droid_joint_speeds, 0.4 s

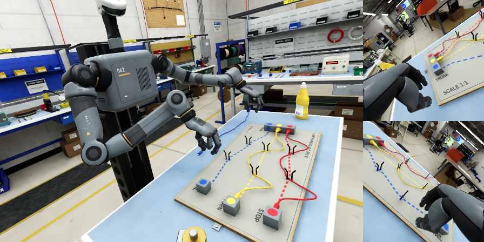R joints 18 20 -48 118 -2 -90 53, 493 -25 93, -1 1 -100, 100 5 -1, 27, tips 17 25 123, 26 69 125, 6 69 125, -13 40 66. L joints -10 64 -3 116 43 -56 33, 518 430 98, 1 -1 -100, -100 -9 -1, 28, tips 17 -25 123, 26 -69 124, 6 -69 125, -13 -40 67. Torso joints 620. Base. Camera 829 -554 454, -61 72 -35, 79 59 -16

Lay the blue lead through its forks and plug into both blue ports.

[-0.05, -0.09, -0.21, 0.06, -0.20, -0.12, 0.14, 0.72, 0.000, 0.000, 0.000, 0.000, 0.000, 0.000, 0.000, 0.000, 0.000, 0.000, 0.000, 0.000, -0.44, 0.09, 0.46, -0.22, 0.40, 0.26, -0.43, 0.71, 0.000, 0.000, 0.000, 0.000, 0.000, 0.000, 0.000, 0.000, 0.000, 0.000, 0.000, 0.000, -0.001, 0.000, 0.000, 0.000]
